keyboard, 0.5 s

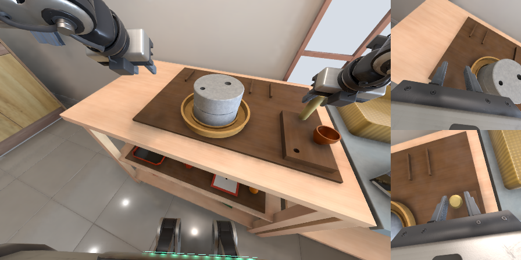R 364 236 329, 20 82 53, 94 0 -35, 39. L -140 156 360, 7 71 70, 100 -3 -6, 40. Base. Camera 340, 0 75 66, 100 0 0

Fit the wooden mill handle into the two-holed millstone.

R> f4 w1 x39
